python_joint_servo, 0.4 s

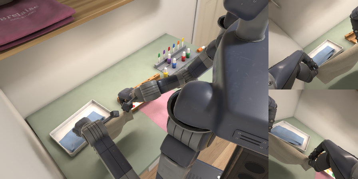R joints -3 33 -64 101 -15 -105 78, 431 37 164, 15 3 -99, 95 -27 14, 0, tips 15 31 125, 23 45 124, 6 44 123, -10 43 56, -22 42 51. L joints 79 41 -86 109 43 -62 6, 486 223 164, 12 -11 -99, -95 28 -14, 0, tips 17 -35 123, 24 -46 124, 5 -41 122, -10 -43 56, -22 -42 51. Torso joints 616. Base. Camera 25 518 895, 41 -58 -70, -86 -51 -8
right.servo_j([-0.058, 0.572, -1.121, 1.761, -0.269, -1.832, 1.362])
right.gripper.move(0.000)
right.move_thumb(0.015, 0.031, 0.125)
right.move_index(0.023, 0.045, 0.124)
right.move_middle(0.006, 0.044, 0.123)
right.move_ring(-0.010, 0.043, 0.056)
right.move_little(-0.022, 0.042, 0.051)
left.servo_j([1.374, 0.719, -1.503, 1.910, 0.744, -1.075, 0.113])
left.gripper.move(0.000)
left.move_thumb(0.017, -0.035, 0.123)
left.move_index(0.024, -0.046, 0.124)
left.move_middle(0.005, -0.041, 0.122)
left.move_ring(-0.010, -0.043, 0.056)
left.move_little(-0.022, -0.042, 0.051)
torso.move(0.616)
base.move(0.000, 0.000, 0.000)

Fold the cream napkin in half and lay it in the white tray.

right.servo_j([-0.034, 0.626, -1.081, 1.670, -0.237, -1.716, 1.308])
right.move_thumb(0.019, 0.068, 0.107)
right.move_index(0.018, 0.032, 0.117)
right.move_middle(0.004, 0.031, 0.115)
right.move_little(-0.021, 0.041, 0.051)
left.servo_j([1.228, 0.743, -1.405, 1.795, 0.720, -1.022, 0.152])
left.move_thumb(0.019, -0.065, 0.109)
left.move_index(0.018, -0.031, 0.116)
left.move_middle(0.004, -0.031, 0.115)
left.move_little(-0.021, -0.041, 0.052)
